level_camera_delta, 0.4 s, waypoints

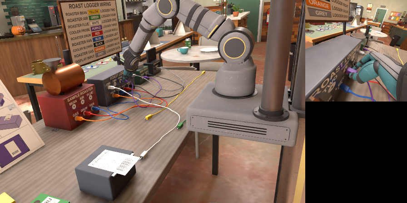R -174 351 1197, -52 82 23, 40 0 92, 2, tips 12 28 104, 13 48 106, 6 38 53. Base. Camera 448, -3 37 93, 100 8 0

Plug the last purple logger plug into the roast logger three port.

R487500501500500501498t505525488i505474487m500500500 B500500500
